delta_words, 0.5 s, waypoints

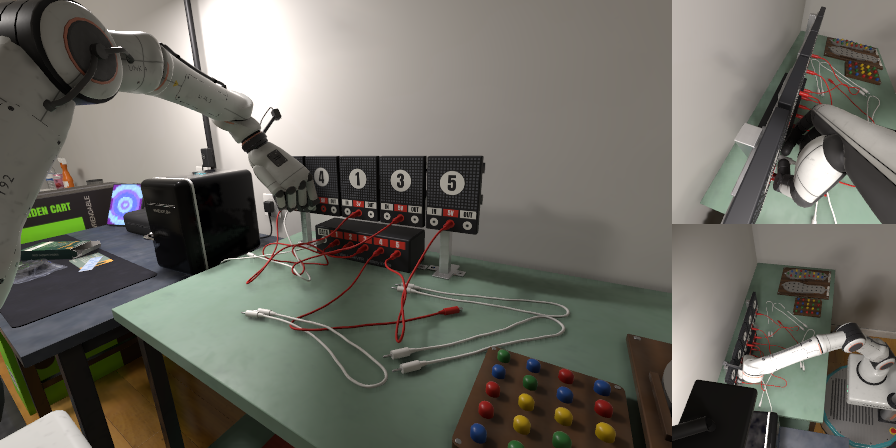R -111 197 852, 5 88 47, 77 27 -58, 0, tips 23 53 155, 26 82 158, 9 65 89, -15 62 79, -32 60 72. Base. Camera 1097, -2 28 96, 100 6 0

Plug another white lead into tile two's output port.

R left 10 down 3 near 6 tipaway 2 ccw 1 tipleft 4 open 3t501497500i500503499m500498510r501495506l501497507 B500500500
